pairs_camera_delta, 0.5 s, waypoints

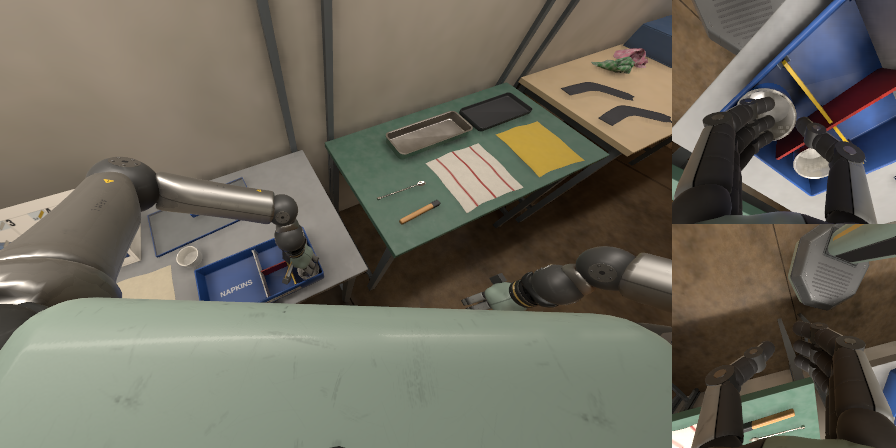R 405 237 646, -14 50 85, -94 20 -27, 21, tips 0 -20 144, 23 19 146, 0 19 146, -23 19 147. L -119 143 784, 0 48 88, -94 -29 16, 24, tips 0 23 145, 23 -19 147, 0 -18 147, -23 -19 146. Base. Camera 823, 0 -47 -88

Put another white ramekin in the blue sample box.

R: position x=+0 y=+0 z=+0 grip=+1 thumb thumb_x=+0 thumb_y=+0 thumb_z=+0 index index_x=+0 index_y=-1 index_z=+0 middle middle_x=+0 middle_y=+0 middle_z=+0 ring ring_x=+0 ring_y=+0 ring_z=+0 | L: position x=-68 y=-34 z=-38 rotation rx=+0.1 ry=+6.5 rz=+12.3 grip=+5 thumb thumb_x=+0 thumb_y=+1 thumb_z=+0 index index_x=+0 index_y=-3 index_z=+0 middle middle_x=+0 middle_y=-4 middle_z=+0 ring ring_x=+0 ring_y=-4 ring_z=+0 | base forward=+0 left=+0 turn_left=+0.0
